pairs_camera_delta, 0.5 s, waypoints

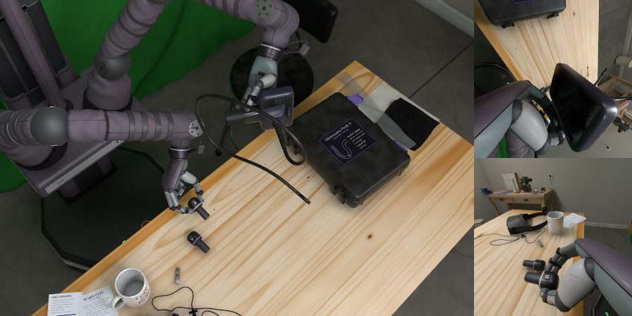R -127 136 1492, 46 75 48, -72 63 -29, 27, tips 15 19 139, 24 61 140, 7 60 140, -9 36 58, -23 36 52. L 31 -112 1251, -48 77 -42, -13 -54 -83, 28, tips 15 -19 139, 17 -63 141, 4 -61 141, -12 -54 136, -27 -57 121. Camera 1428, 1 -52 -86

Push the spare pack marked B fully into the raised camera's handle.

R: position x=-28 y=-41 z=-83 rotation rx=+20.2 ry=+0.8 rz=-8.2 grip=-15 thumb thumb_x=+3 thumb_y=+37 thumb_z=-12 index index_x=-4 index_y=-20 index_z=-8 middle middle_x=-2 middle_y=-19 middle_z=-9 ring ring_x=+0 ring_y=+0 ring_z=+0 little little_x=+0 little_y=+0 little_z=+0 | L: position x=+0 y=+0 z=-1 rotation rx=-0.1 ry=+0.2 rz=-0.2 grip=-15 thumb thumb_x=-4 thumb_y=-46 thumb_z=-18 index index_x=+2 index_y=+33 index_z=-16 middle middle_x=+1 middle_y=+17 middle_z=-8 ring ring_x=+1 ring_y=+8 ring_z=-4
